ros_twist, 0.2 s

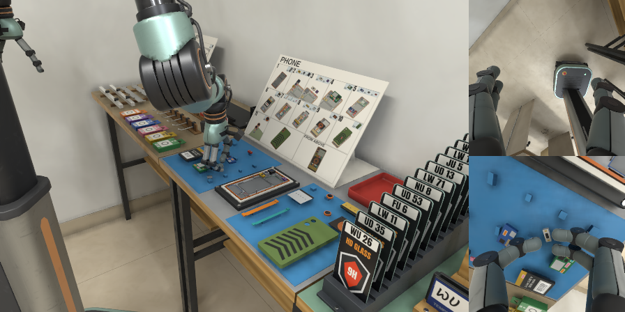R 314 -336 803, 11 -4 -99, -93 35 -12, 12, tips 0 -15 130, 12 14 130, -12 14 131. L 469 333 1027, 0 0 -100, 0 -100 0, 126, tips 0 75 145, 12 -74 147, -12 -74 147. Base. Camera -541 -487 1283, 88 11 -46, 12 -99 0

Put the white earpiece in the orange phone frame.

right_twist: {linear: {x: 0.000, y: 0.002, z: -0.006}, angular: {x: 0.00, y: 0.00, z: 0.00}}
right_gripper: {position: 0.012}
right_thumb: {thumb_x: 0.000, thumb_y: 0.000, thumb_z: 0.000}
right_index: {index_x: 0.000, index_y: 0.000, index_z: 0.000}
right_middle: {middle_x: 0.000, middle_y: 0.000, middle_z: 0.000}
left_twist: {linear: {x: 0.000, y: 0.000, z: 0.000}, angular: {x: 0.00, y: 0.00, z: 0.00}}
left_gripper: {position: 0.126}
left_thumb: {thumb_x: 0.000, thumb_y: 0.000, thumb_z: 0.000}
left_index: {index_x: 0.000, index_y: 0.000, index_z: 0.000}
left_middle: {middle_x: 0.000, middle_y: 0.000, middle_z: 0.000}
cmd_vel: {linear: {x: 0.000, y: 0.000}, angular: {z: 0.00}}
